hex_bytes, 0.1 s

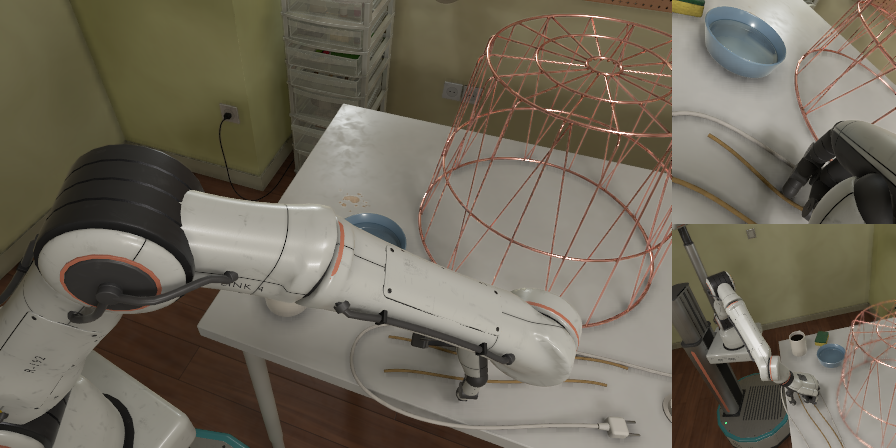R 204 732 354, -3 99 -14, 18 14 97, 43, tips 20 23 173, 21 112 174, 9 62 105, -14 57 94, -30 56 84. Camera 756, 0 74 68, 100 0 0

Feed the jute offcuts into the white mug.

7FF7BF80B800800800AFA800800800800800800800800800800800800800800800
